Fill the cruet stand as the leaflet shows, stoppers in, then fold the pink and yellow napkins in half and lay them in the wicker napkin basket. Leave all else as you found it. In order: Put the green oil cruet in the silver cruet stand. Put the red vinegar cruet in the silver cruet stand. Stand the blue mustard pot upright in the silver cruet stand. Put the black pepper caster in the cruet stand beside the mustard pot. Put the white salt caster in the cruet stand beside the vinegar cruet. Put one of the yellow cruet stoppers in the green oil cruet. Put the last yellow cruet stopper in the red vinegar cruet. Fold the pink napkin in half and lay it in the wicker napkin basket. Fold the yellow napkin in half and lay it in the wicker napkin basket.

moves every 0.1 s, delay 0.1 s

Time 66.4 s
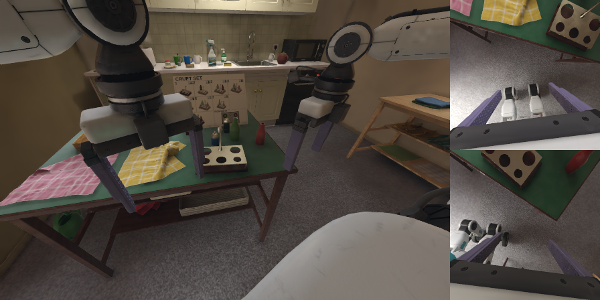C537 R556570332500600500582500558128e612496283 L471561298500600500582500558128e417505248 E465537

hold
R500498500 L500498500
R500493500e500493500 L500493500e500493500
R500487500e500486500 L500487500e500486500
R500482500e500481500 L500482500e500481500
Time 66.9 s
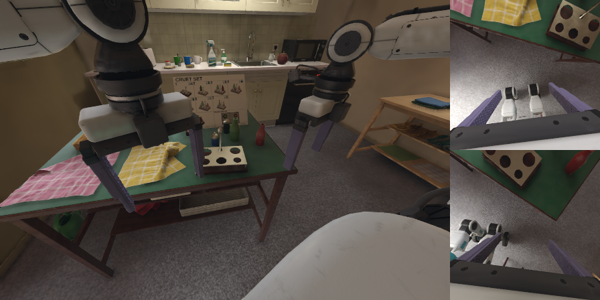C537 R556569332500600500582500558128e612496283 L471561298500600500581500558128e417505248 E465537

R500477500e500479500 L500477500e501479500
R500473500e500478499 L500473500e501477500
R500476500e500479499 L501476500e501478500
R500480500e500480500 L500480500e500480500
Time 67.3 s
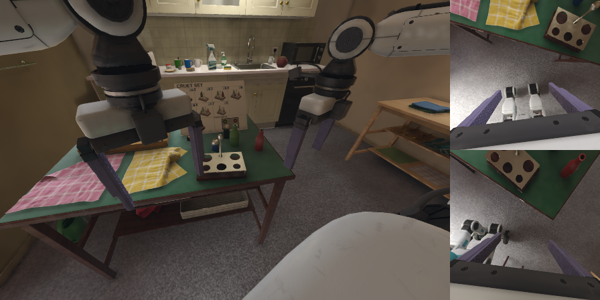C537 R556568332500600500582500558128e612496282 L472559298500600500581500558128e417504248 E465537

R500481500e500480500 L500481500e500480500
R500480500e500480500 L500480500e500480500
R500481500e500480500 L500481500e500481500
R500482500e500481500 L500482500e499481500
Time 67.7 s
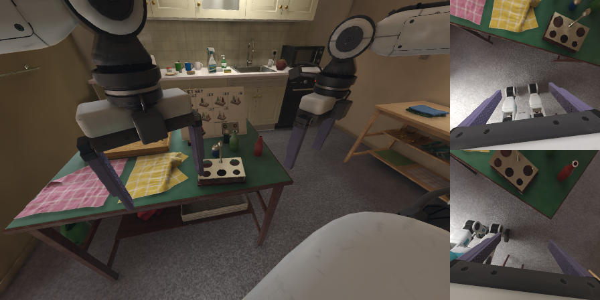C537 R556568332500600500582500558128e612496282 L471559298500600500581500558128e417504248 E465537

R500482500e500481500 L500482500e499481500
R500480500e500480500 L500480500e500480500
R500480500e500480500 L500480500e500480500
R500481500e500480500 L500481500e500480500
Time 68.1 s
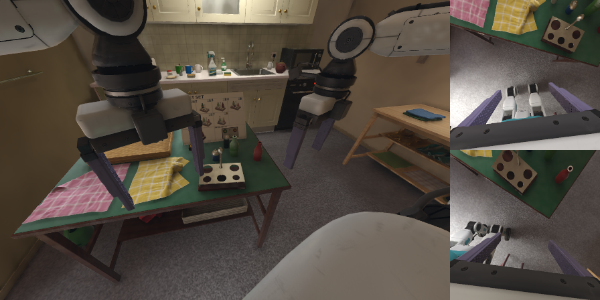C537 R556568332500600500582500558128e612496282 L471560298500600500581500558128e417504248 E465537

R500481500e500481500 L500481500e500481500
R500484500e500482501 L500483500e499482500
R500489500e501484501 L500489500e498485501
hold
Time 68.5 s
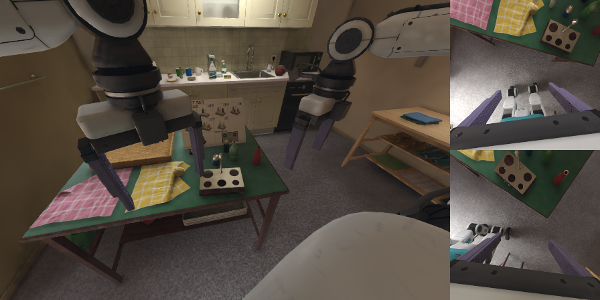C537 R556569332500600500582500558128e612496283 L471561298500600500582500558128e417505248 E465537

hold
hold
hold
hold
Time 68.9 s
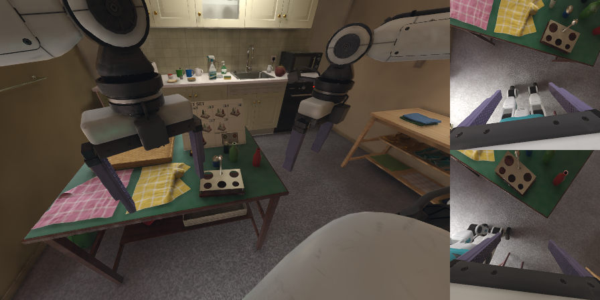C537 R556570332500600500582500558128e612496283 L471562298500600500581500558128e417505248 E465537

R500499500 L500499500
hold
R501501500500501501500
R501502500499503502500e506510501
R501503499498504504500e510517503
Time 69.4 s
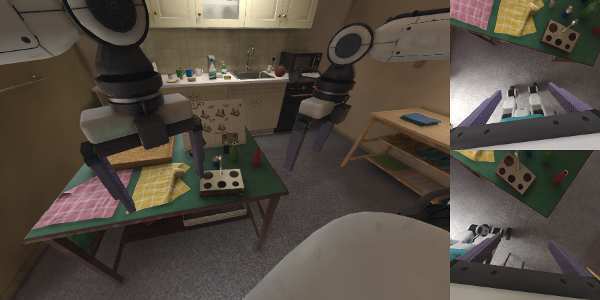C537 R556570332498600499583502556128e613498283 L471561298500600500581500558128e417505248 E465537

R500505499498504505500e511520503
R499506498498504505500e511523504
R497508498497505505500e511528507
R494509498496505506500e510532510
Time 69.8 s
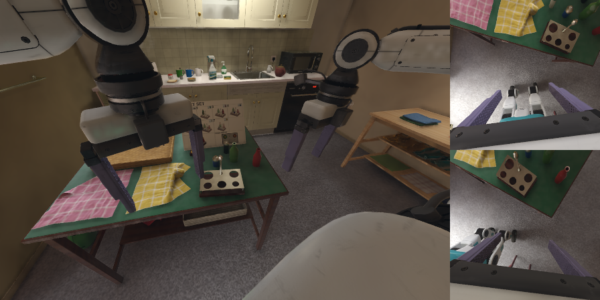C537 R555573331490599496586511550128e618508285 L471561298500600500582500558128e417505248 E465537

R491510498495504506500e508534513
R487509498495502506500e505535516
R483509498495501505500e501536520
R481508499496500503500e496534524
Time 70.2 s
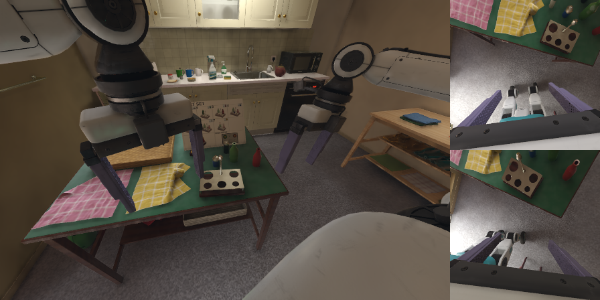C537 R550577330481597489586522545128e620524291 L471561298500600500581500558128e417505248 E465537

R478506499497499502500e491531527
R476504499498498501500e487527529
R475501500498497499500e482522530
R475498501500496498500e478515531
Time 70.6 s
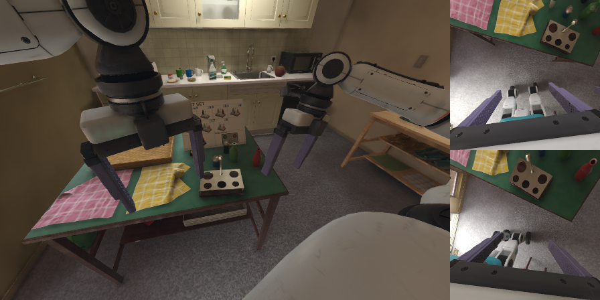C537 R540579330480597484585525547128e615536304 L471561298500600500581500558128e417505248 E465537

R476496501501496497500e477509529 Le500500500
R478493501503496496500e475504527
R480491503505496495500e475498525 Le500500500
R483491503505496494500e475494521
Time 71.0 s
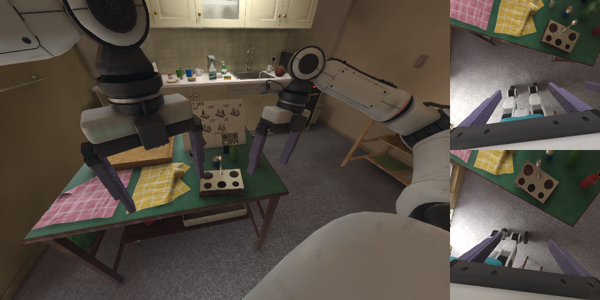C537 R530577331487598487583517553128e604538316 L471562298500600500581500558128e417505248 E465537

R486490504506497494500e477491518
R488490504506498495500e480489514
R491490503505499496500e484488510
R493491503504499496500
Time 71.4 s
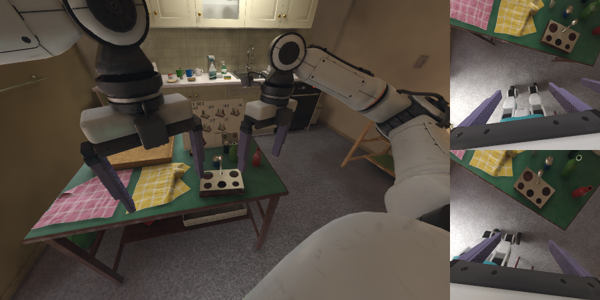C537 R524572332496600496582506557128e595533323 L471561298500600500581500558128e417505248 E465537

R495494502504499497500
R497496502503499498500
hold
hold
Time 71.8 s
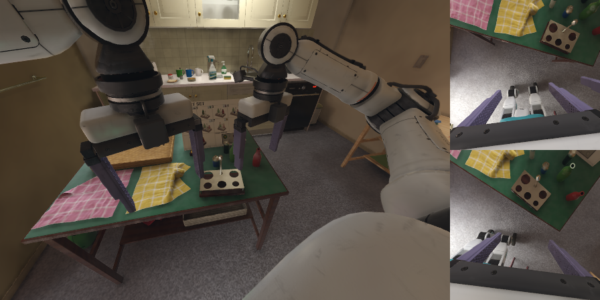C537 R523570333500600500581500558128e592532325 L471561298500600500582500558128e417505248 E465537

hold
B503500504
B513500514
B528501528
R497501502 B541502541
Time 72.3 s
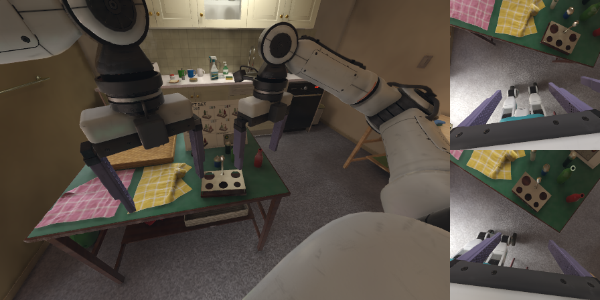C537 R523570334499600500581500558128e588532328 L471561299500600500582500558128e414505249 E465537

R496501502 B551502552
L498501500 B557503558
R499500500 B560503561
B558503559
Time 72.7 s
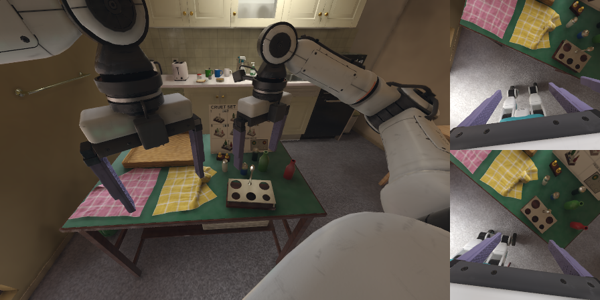C537 R523570333500600500581500558128e587532330 L471561298500600500581500558128e413505249 E465537

B552503554
B543502544
B531501532
B517500518
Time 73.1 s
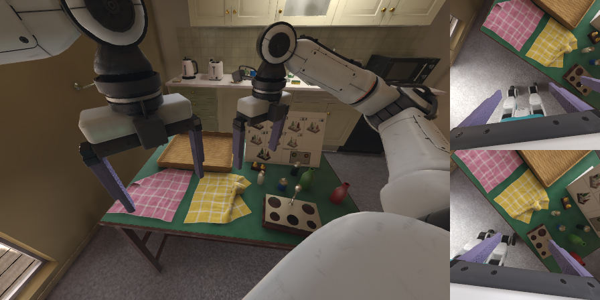C537 R523570333500600499581500558128e590531327 L471562298500600500581500558128e416505248 E465537

R503499499
R503499498 L503498499
L502499499
hold
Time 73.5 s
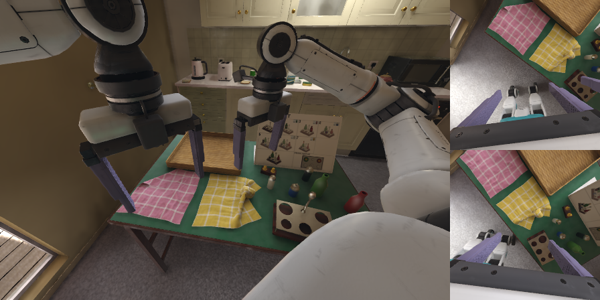C537 R523570333500600500581500558128e591532325 L472561299500600500582500558128e416505248 E465537

hold
hold
hold
B501500498
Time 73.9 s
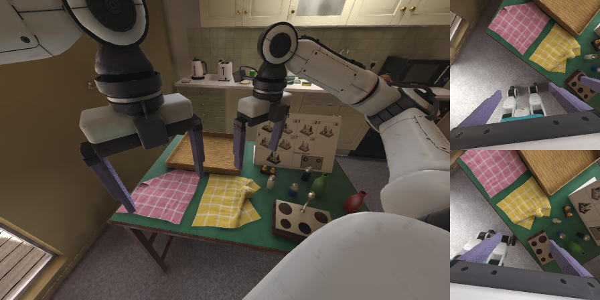C537 R523570333500600500581500558128e592532325 L471561298500600500581500558128e417505248 E465537

B503500491
B506500480
B509500468
R501500501 L501500501 B512499457
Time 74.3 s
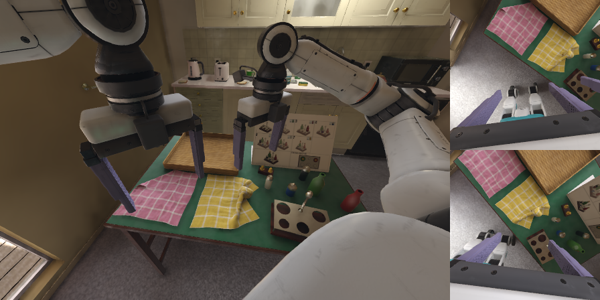C537 R523570333500600500581500558128e593532324 L471561298500600500581500558128e417505250 E465537

R501500500 B515499448
B518499440
B520499434
B522499429
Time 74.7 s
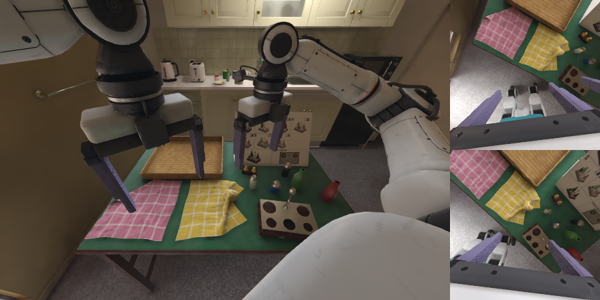C537 R523570333500600500582500558128e594532324 L472561298500600500582500558128e417505252 E465537

R501500500 B522499425
B523498423
R501500500 L501500500 B523498424
B522498425
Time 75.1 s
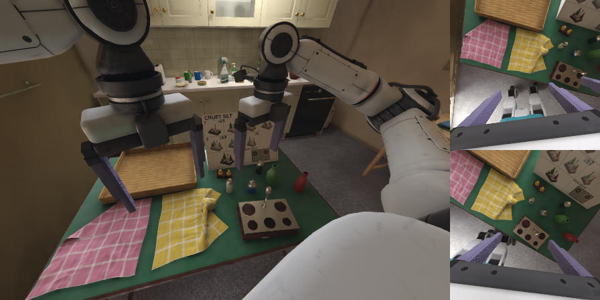C537 R523570333500600500581500558128e595532323 L472561298500600500582500558128e417505252 E465537

B521499428
B519499434
B517499441
B515499448
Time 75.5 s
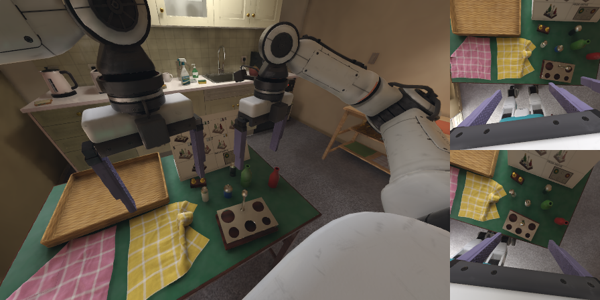C537 R523570333500600500581500558128e594532323 L472561298500600500581500558128e417505251 E465537

B513499457
R499500500 B510500468
L499500499 B507500479
B503500489
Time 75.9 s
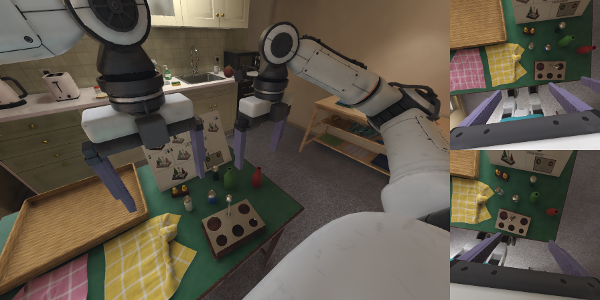C537 R523570333500600500581501558128e592532324 L472561298500600500582500558128e417505249 E465537

R499500499
hold
hold
hold
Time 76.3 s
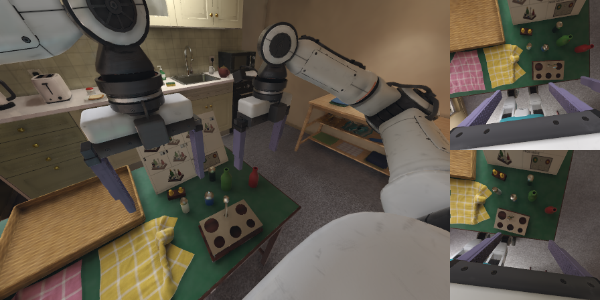C537 R523570333500600500581500558128e592532325 L472561298500600500582500558128e417505248 E465537

hold
R498505504500498500460 L499499494
R494511510500496500460 L498498486
R489521518500493500460 L496496477
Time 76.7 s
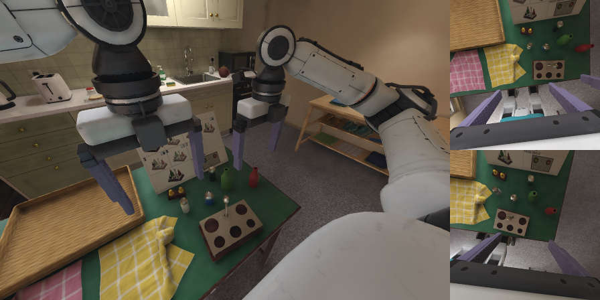C537 R522572335500600499580500560128e591532325 L471561295500600500582500558128e415505247 E465537

R486530526500491500500 L494494470
R483536532501489500463 L495495474
R481538534501487500500 L497497483
R480539535501487500500 L499499492
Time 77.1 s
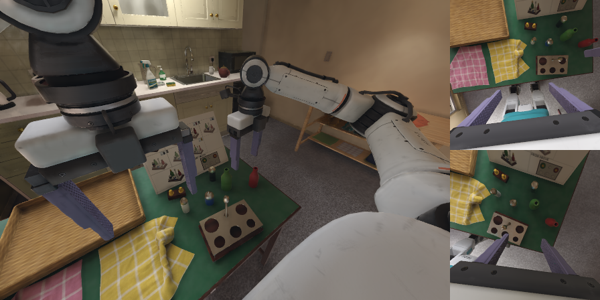C537 R515587348501600499569500573088e585537329 L469559285500600501582500558128e409503241 E465537

R480540536501487501500
R481540536501487501500
R481540535501487501500e476510508
R482538531502489500500
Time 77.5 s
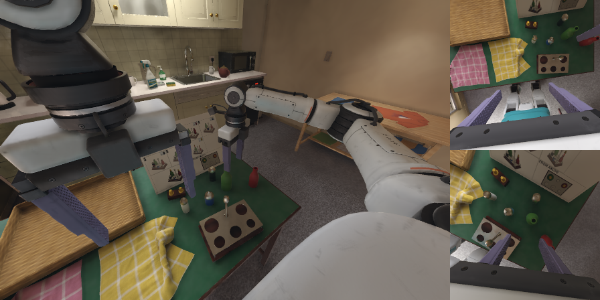C537 R506605363500600498553501585077e574542333 L469559284500600500581500558128e409503241 E465537

R485535527502492500500
R490527518501495501500
R495518509
R498509504
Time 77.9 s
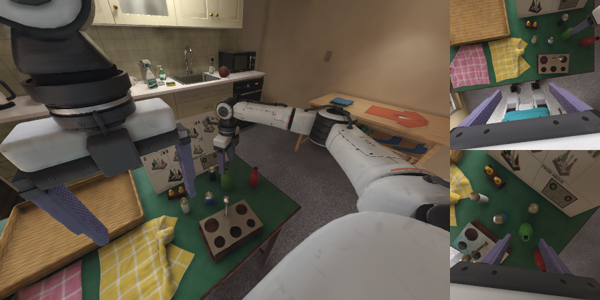C537 R502617371500600499546501589077e567546334 L469559284500600500581500558128e409503241 E465537

hold
hold
hold
R501504500
R501510499500500500492
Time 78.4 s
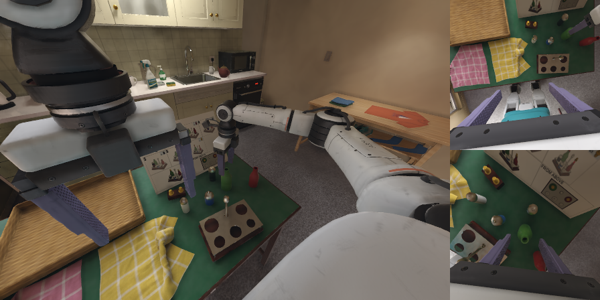C537 R502618372500600500546500589077e567547334 L469559284500600500582500558128e409503241 E465537

R501519499
R500526500
R500530500
R500529500
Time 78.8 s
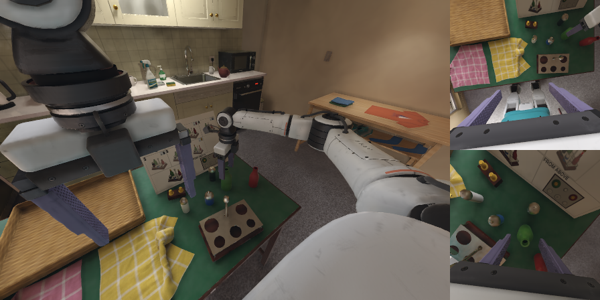C537 R502627371500600500546500589069e566551334 L469559284500600500582500558128e409503241 E465537

R500525500
R500520500e496504500
R500515500
R500510501
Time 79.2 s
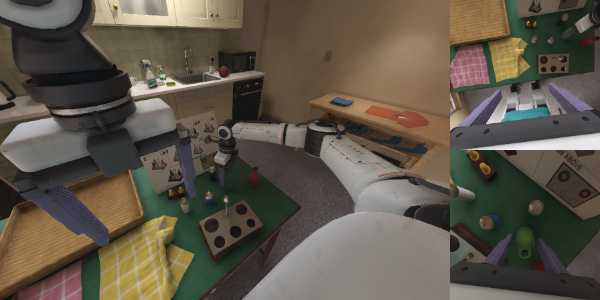C537 R502638371500600500546500589069e565554334 L469559284500600500582500558128e409503241 E465537

R500506500500500500497
hold
hold
R500499500500500500492
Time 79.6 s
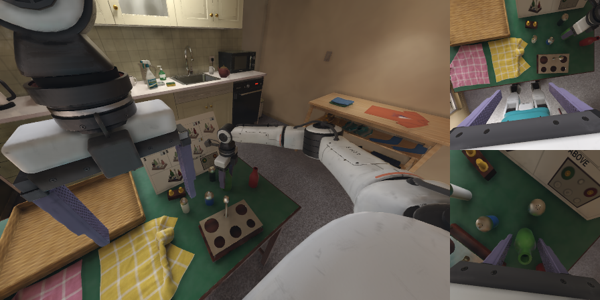C537 R502640371500600500546500589066e565555333 L469559284500600500582500558128e409503241 E465537

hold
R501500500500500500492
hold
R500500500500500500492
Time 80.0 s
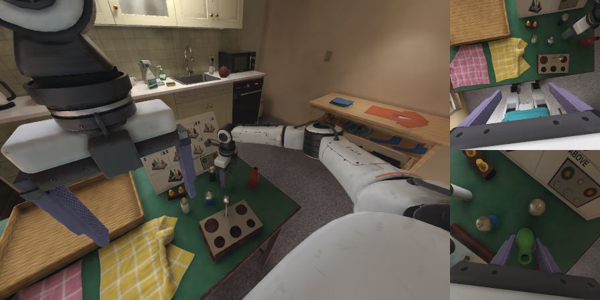C537 R502640371500600500546500589052e565555333 L469559284500600500581500558128e409503241 E465537

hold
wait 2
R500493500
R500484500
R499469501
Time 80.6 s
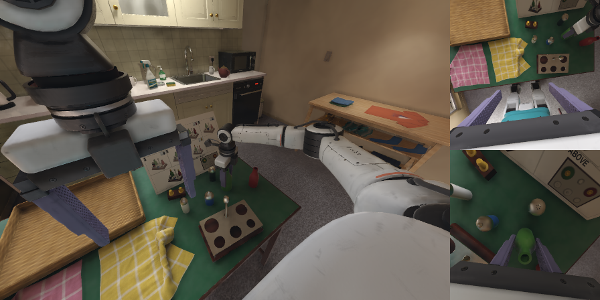C537 R502638371500600500546500589052e565554333 L469559284500600500581500558128e409503241 E465537

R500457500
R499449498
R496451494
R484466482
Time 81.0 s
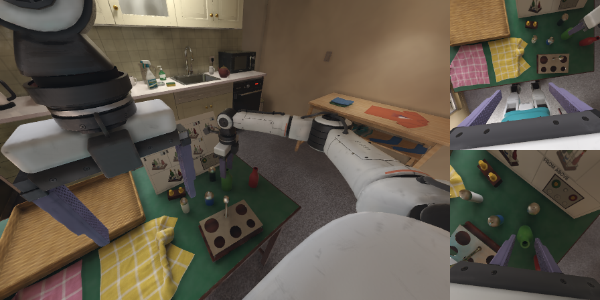C537 R501618371499600500546500589047e567547334 L469559284500600500581500558128e409503241 E465537

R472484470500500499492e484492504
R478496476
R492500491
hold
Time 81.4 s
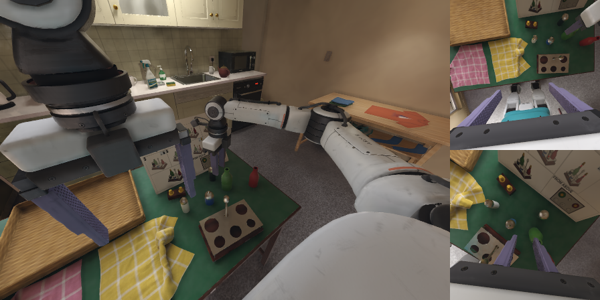C537 R493611362501600501546499589036e564544335 L469559284500600500582500558128e409503241 E465537

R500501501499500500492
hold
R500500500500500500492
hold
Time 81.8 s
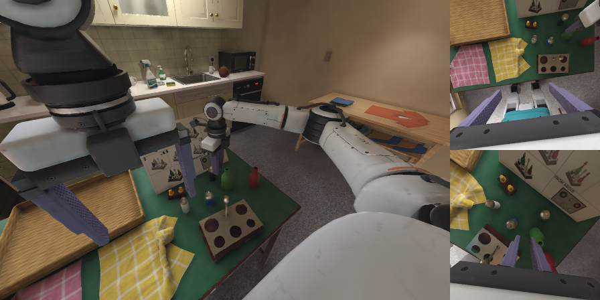C537 R493612362501600499546500589020e563545335 L469559284500600500582500558128e409503241 E465537

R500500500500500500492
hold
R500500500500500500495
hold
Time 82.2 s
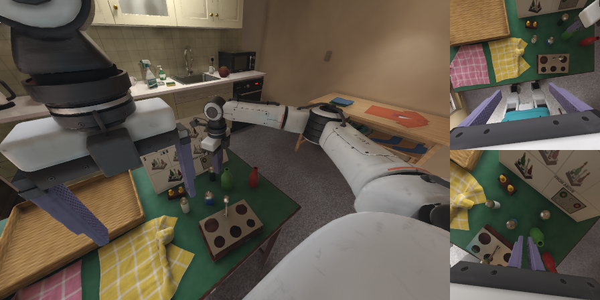C537 R493612362500600500546500589004e563545335 L469559284500600500582500558128e409503241 E465537

R501500501500500500540
R505501506500500500540
R512503512500500500540
R519507519500500500540
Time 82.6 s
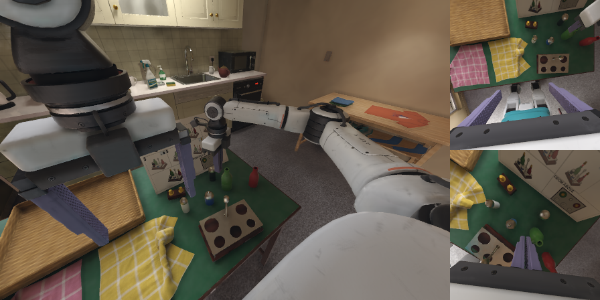C537 R495612364500600500546500589018e564545335 L469559284500600500581500558128e409503241 E465537

R521510522501501501540
R515512516501500501532
R508510508500500500500
R503506503
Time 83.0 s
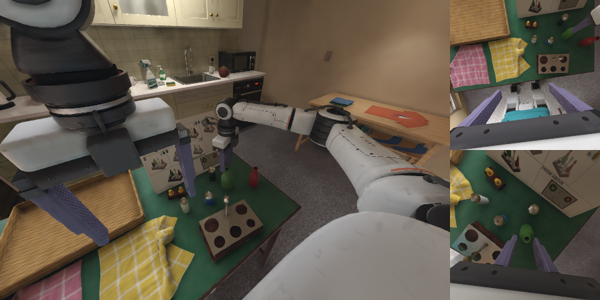C537 R502616371500600500546500589062e568546334 L469559284500600500582500558128e409503241 E465537

hold
hold
hold
hold
R500505499
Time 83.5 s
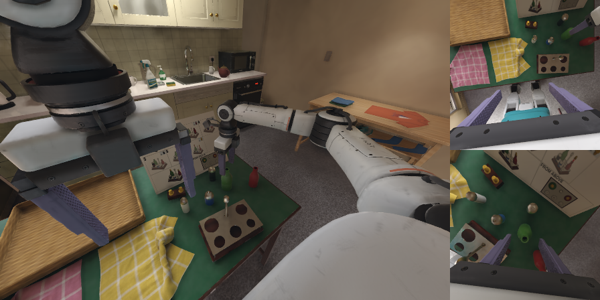C537 R502617371500600500547500589076e568547334 L469559284500600500581500558128e409503241 E465537

R500511499500500500492
R500519500
R499525501
R500530500
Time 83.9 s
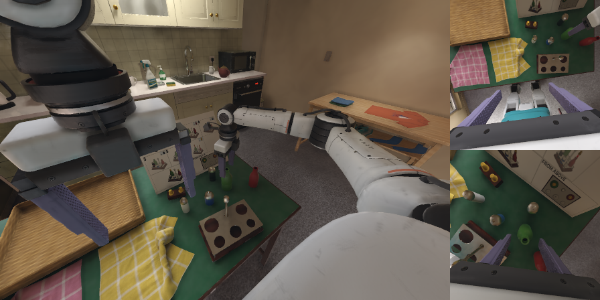C537 R502623371500600500547500589070e567550334 L469559284500600500581500558128e409503241 E465537

R500530500
R500525500e496506500
R500520500
R500514500
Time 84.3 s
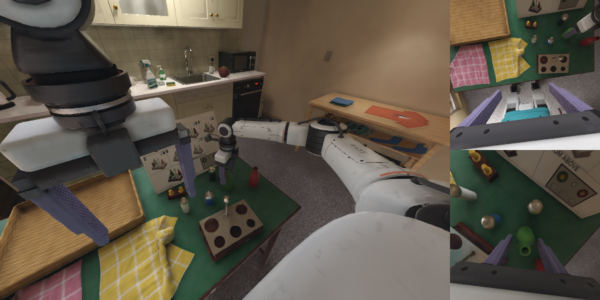C537 R502635371500600500547500589068e566553334 L469559284500600500582500558128e409503241 E465537

R500510500
R500505500
hold
R500500500
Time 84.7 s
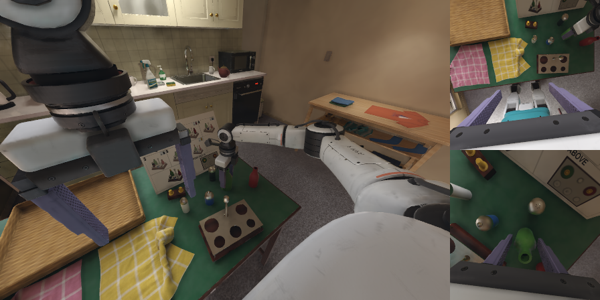C537 R502639371500600500546500589068e565555333 L469559284500600500582500558128e409503241 E465537

R500500500500500500492
hold
hold
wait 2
R500500500500500500492
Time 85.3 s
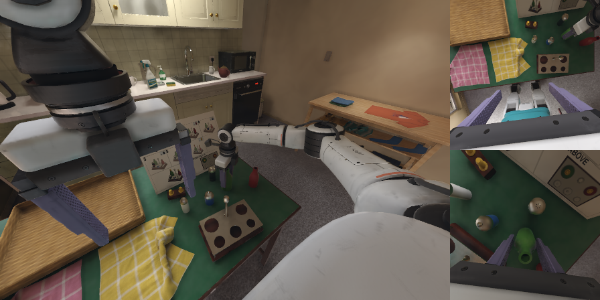C537 R502639371500600500546500589060e565555333 L469559284500600500582500558128e409503241 E465537

hold
R500500500500500500492
hold
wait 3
R500493501
